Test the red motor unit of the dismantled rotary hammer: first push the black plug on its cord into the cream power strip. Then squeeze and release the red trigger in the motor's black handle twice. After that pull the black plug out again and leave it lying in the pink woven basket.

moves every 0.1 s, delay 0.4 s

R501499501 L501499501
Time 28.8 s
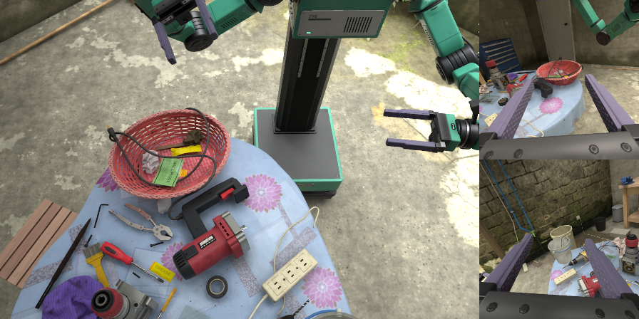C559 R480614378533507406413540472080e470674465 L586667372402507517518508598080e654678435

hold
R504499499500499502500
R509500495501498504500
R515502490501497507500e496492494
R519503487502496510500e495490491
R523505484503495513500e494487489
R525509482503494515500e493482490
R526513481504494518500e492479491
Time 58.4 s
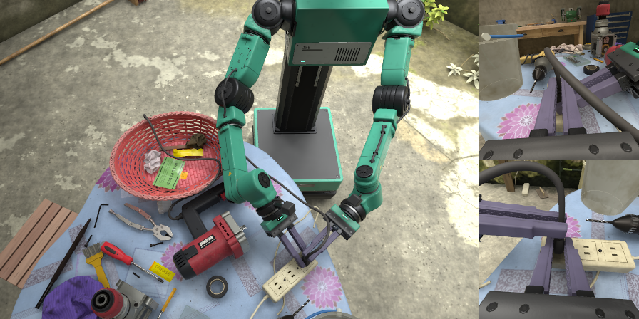C559 R544726309554549432422499437015e498695420 L542715309427507433432499574006e611699419

R500506502501500501500
R500503502500500500500 L501499500
R500501502
R500501502500500499500
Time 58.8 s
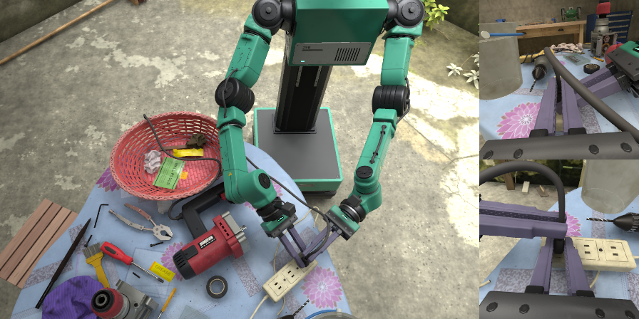C559 R544726309554550432422499437015e498695420 L542715309427507433432499574006e611698419

hold
hold
R500500502
R500499502500500501514 L501499501500499500518
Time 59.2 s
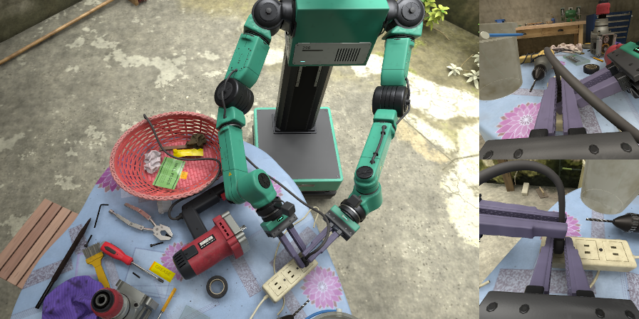C559 R543726309554549432422498437015e498696421 L542715309426507433433499574006e611699419

R500499502500500501513
hold
R501499502 L501499502499500499500
R501499502 L502499503
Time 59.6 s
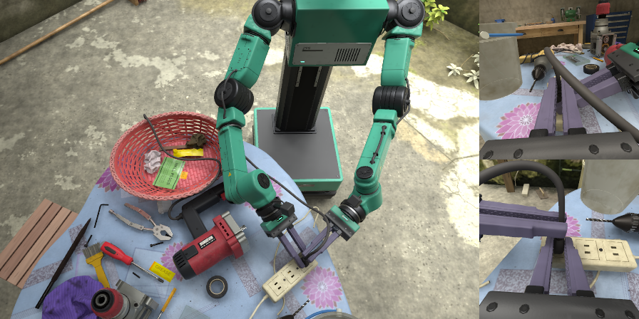C559 R543726309554549432422499437015e498696421 L542715309426507433433499574006e611699419

R498496504 L507499507
R495493508 L512498512
R490487515 L518498517e527521512
R486483521500498501503 L520500521501500499516e528520515
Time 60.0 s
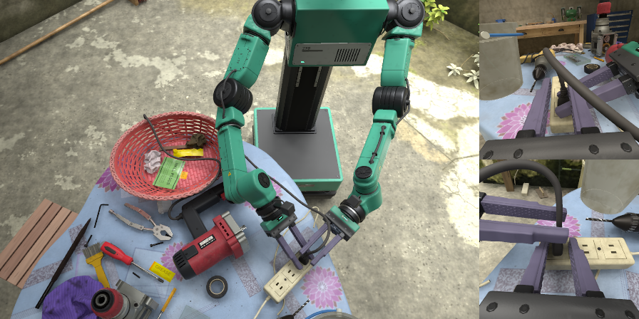C559 R543726309554549432422499437029e497696421 L542715309427507432432500574024e612699419

R486482523502495504500 L517506519504501496500
R486483523503492508506 L512513514507501492527
R487485522503490511500 L509519509510501489500
R488487522503488512504 L508520506510501488511
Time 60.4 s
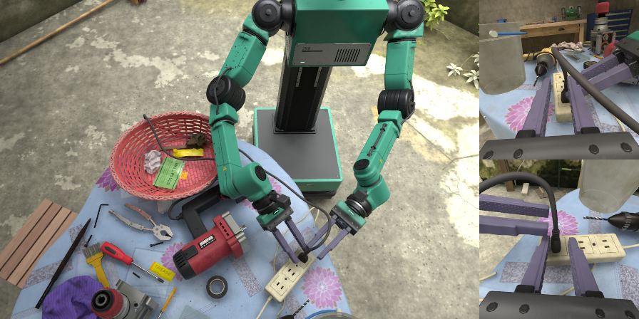C559 R540722313554549432422498437028e492696424 L548716314427508432432500573024e619705422

R489487522504487512500 L507517504509501489500
R488487522504487513505 L505513504507501492500
R488487522504487513500 L503506503504501496500
R488486522504487513504
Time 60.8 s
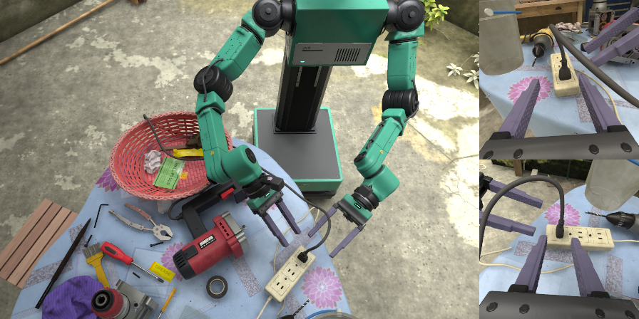C559 R534716323555558440431491428041e483691428 L553722319428525435433500574071e625710426

R488486522504487513500
R488486522504487513505 L501499501
R488486522504487513500
R487486522504486513504
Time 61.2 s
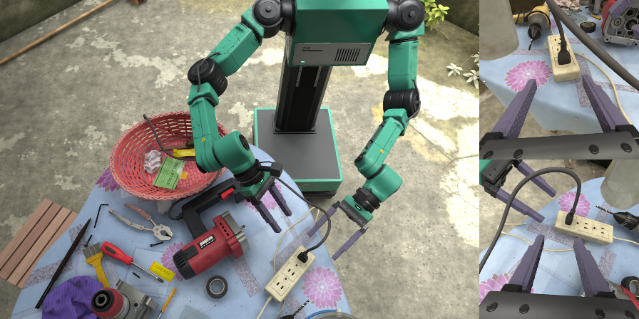C559 R529711332553571453447484416050e480684428 L554727320430537439434500575071e625708425

R487487522504486513500
R486488520504487514500
R486492517504487514500
R486497513504487513500
